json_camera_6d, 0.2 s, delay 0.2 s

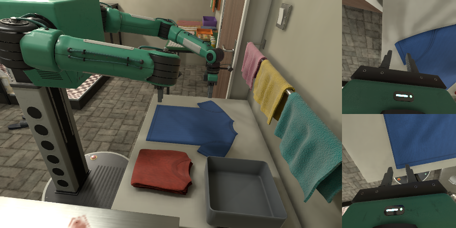R -56 -84 1074, -4 87 49, -11 49 -87, 36. L 213 -111 1122, -3 87 49, -10 49 -87, 40. Base. Camera 571, 3 -83 -55
{"right": {"position": [-0.056, -0.084, 1.074], "rotation": [0.993, 0.088, -0.073, -0.106, 0.485, -0.868], "gripper": 0.036}, "left": {"position": [0.213, -0.111, 1.122], "rotation": [0.995, 0.075, -0.070, -0.098, 0.487, -0.868], "gripper": 0.040}, "base": [0.000, 0.000, 0.000]}

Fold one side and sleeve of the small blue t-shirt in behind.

{"right": {"position": [-0.056, -0.081, 1.076], "rotation": [0.993, 0.087, -0.073, -0.107, 0.486, -0.867], "gripper": 0.036}, "left": {"position": [0.213, -0.109, 1.123], "rotation": [0.995, 0.074, -0.072, -0.099, 0.487, -0.868], "gripper": 0.040}, "base": [0.000, 0.000, 0.001]}
